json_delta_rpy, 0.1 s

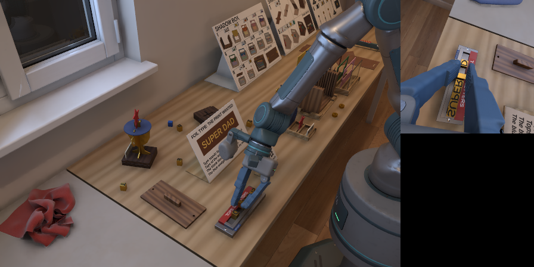R 494 190 53, 28 54 -79, 90 -44 1, 16. Base. Camera 472 855 785, 15 -79 -60, -98 -18 -1

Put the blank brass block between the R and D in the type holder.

{"arm": {"position": {"x": -0.8, "y": 0.3, "z": -2.8}, "grip": 0.00}}
